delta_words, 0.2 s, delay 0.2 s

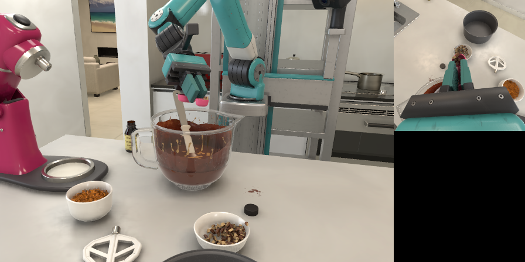R 2 141 674, 34 55 -76, -86 -13 -48, 9. Camera 418, 0 32 95, 100 -1 0

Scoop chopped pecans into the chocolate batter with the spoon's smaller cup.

R left 7 up 24 away 64 tipnear 13 cw 10 tipright 5 close 9
